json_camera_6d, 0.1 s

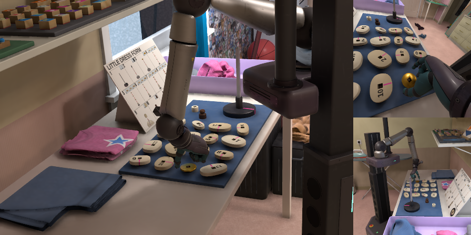R 38 136 1625, -15 73 67, 84 -26 47, 44, tips 15 6 125, 15 87 125, 6 43 74, -10 40 66, -22 39 59. Base. Camera 783, -7 -93 -37
{"arm": {"position": [0.038, 0.136, 1.625], "rotation": [-0.517, -0.633, 0.577, 0.843, -0.258, 0.473], "gripper": 0.044, "thumb": [0.015, 0.006, 0.125], "index": [0.015, 0.087, 0.125], "middle": [0.006, 0.043, 0.074], "ring": [-0.010, 0.040, 0.066], "little": [-0.022, 0.039, 0.059]}, "base": [0.000, 0.000, 0.000]}

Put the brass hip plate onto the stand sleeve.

{"arm": {"position": [0.037, 0.153, 1.632], "rotation": [-0.516, -0.634, 0.576, 0.843, -0.256, 0.473], "gripper": 0.044, "thumb": [0.015, 0.006, 0.125], "index": [0.015, 0.087, 0.125], "middle": [0.006, 0.043, 0.074], "ring": [-0.010, 0.040, 0.066], "little": [-0.021, 0.039, 0.059]}, "base": [0.000, 0.000, 0.000]}
